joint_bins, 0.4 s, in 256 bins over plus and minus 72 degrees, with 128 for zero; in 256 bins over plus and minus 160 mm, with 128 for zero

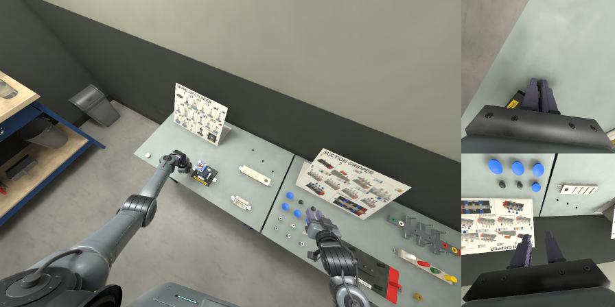R joints -38 12 11 136 -20 -51 26, 363 -300 314, 71 0 -71, 0 100 -1, 30. L joints 22 15 1 38 -25 -58 -62, 483 383 20, 1 0 -100, 97 23 1, 10. Torso joints 700. Base. Head 15 64. Camera 220 16 992, 42 11 -90, 26 -97 0

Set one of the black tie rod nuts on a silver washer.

128 128 128 128 128 128 128 81 123 128 134 142 120 118 133 17 128 128 128 128 128 128
